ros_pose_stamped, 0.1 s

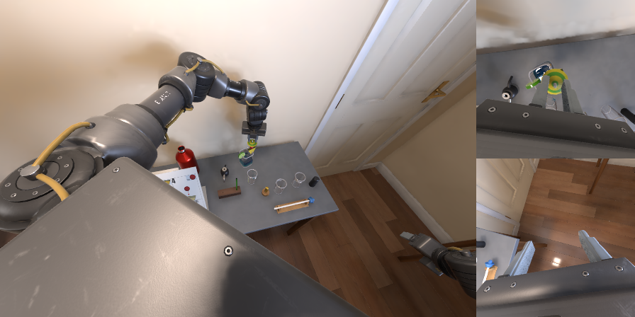R 475 -431 227, 51 -18 -84, -33 -94 0, 81. L 636 270 190, 16 8 -98, 41 -91 -1, 24. Base. Head 32 54. Camera 112 38 811, 50 30 -81, 52 -85 0
right_pose: {position: {x: 0.4752, y: -0.4314, z: 0.2271}, orientation: {x: 0.946, y: -0.159, z: 0.279, w: 0.049}}
right_gripper: {position: 0.0812}
left_pose: {position: {x: 0.6358, y: 0.2698, z: 0.1901}, orientation: {x: -0.973, y: -0.210, z: -0.089, w: 0.023}}
left_gripper: {position: 0.0239}
base: {forward: 0.0000, left: 0.0000, turn_left: 0.000}
head: {pan: 0.550, tilt: 0.950}

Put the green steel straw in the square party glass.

right_pose: {position: {x: 0.4751, y: -0.4313, z: 0.2272}, orientation: {x: 0.945, y: -0.160, z: 0.280, w: 0.049}}
base: {forward: 0.0001, left: 0.0000, turn_left: 0.000}
head: {pan: 0.549, tilt: 0.950}
